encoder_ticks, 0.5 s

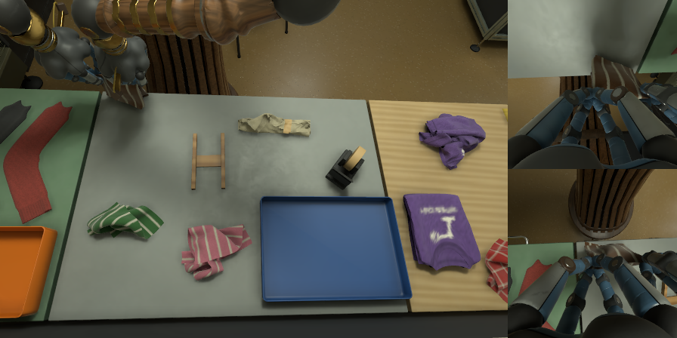R joints 52 81 -128 134 73 -65 40, 331 -159 129, -28 10 -96, 70 70 -14, 4, tips 0 -11 180, 11 -2 180, -1 13 183, -10 2 184. L joints 20 80 -121 123 79 -61 -121, 331 -37 131, -28 -8 -96, 69 -71 -14, 1, tips 0 12 179, 8 1 180, -1 -9 181, -12 -1 180. Torso joints 477. Base. Camera 890 266 800, -37 7 -93, 1 100 7
2638,2975,591,3568,2883,1305,2508,4,0,-11,180,11,-2,180,-1,13,183,-10,2,184,2280,2959,671,3447,2948,1350,669,1,0,12,179,8,1,180,-1,-9,181,-12,-1,180,477,0,0,2048

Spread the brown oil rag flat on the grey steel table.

2608,2958,598,3456,2964,1319,2408,0,0,17,162,-25,0,152,0,-31,150,35,0,152,2288,2933,670,3343,3020,1358,553,0,0,-13,162,-29,0,151,0,29,151,25,0,152,478,0,0,2048
